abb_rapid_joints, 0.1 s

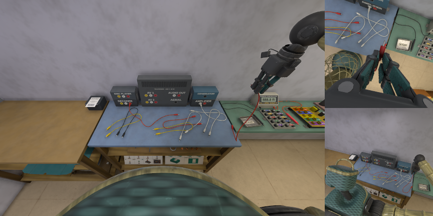R joints 169 74 30 120 -71 -93 37, 553 -456 382, 11 -1 -99, 0 -100 1, 11. Torso joints 582. Base. Head 0 46. Camera 130 -2 682, 70 0 -72, 0 -100 0
MoveAbsJ [169.1,73.7,30.3,120.2,-70.8,-93.0,37.3], vmax, fine, tool0;
g_MoveTo 11.0;
Set_torso [582.3];
Set_base [0.0,0.0,0.0];
Set_head [-0.2,45.9];

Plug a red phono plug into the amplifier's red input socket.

MoveAbsJ [165.1,74.5,28.0,125.4,-74.9,-87.0,41.5], vmax, fine, tool0;
g_MoveTo 0.0;
Set_base [0.1,0.0,0.0];
